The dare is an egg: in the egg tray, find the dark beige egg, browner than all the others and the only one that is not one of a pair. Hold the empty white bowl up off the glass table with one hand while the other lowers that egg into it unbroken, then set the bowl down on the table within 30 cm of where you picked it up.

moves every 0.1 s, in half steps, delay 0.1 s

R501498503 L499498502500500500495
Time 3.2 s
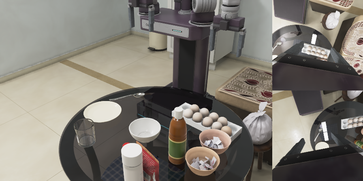C530 R502596562500600500574500432110e510518625 L590613516500600500574500432110e586512571

L490500496499498502500
L477504488497494501485
L456510472493490503500
R499500502 L434516458491484506487
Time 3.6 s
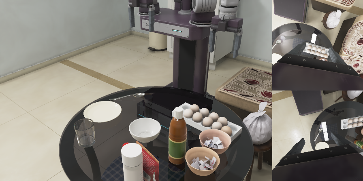C530 R503596562500600500574500432110e510518625 L587613514500600499576500435095e586512570

L417520447490476508500
L404522439488472511486
L397522434488468516500
L397524434488466519484
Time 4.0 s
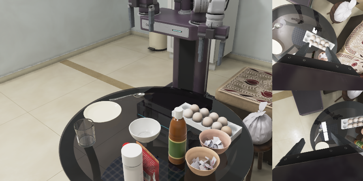C530 R502596562500600500574500432110e510518625 L569618502494599491586500449068e580516563

L397524434489464521500
L397526434488464523476
L397528434489464524500
L397530434492464523500
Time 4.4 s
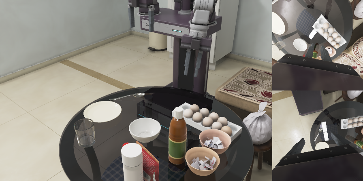C530 R502596562500600500574500432110e510518625 L547624487484597481596510473028e572525554

L402532438495468523500
L409536442497472524500
L422538451496476521500
L439536459496482517500
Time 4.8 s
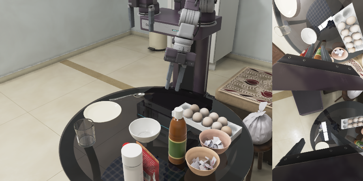C530 R502596562500600500574500432110e510518625 L527633474474593475597525495028e564538546

L457532470499486513500
L473526483499492509500
L487514491500496504500
L495504497499498502500
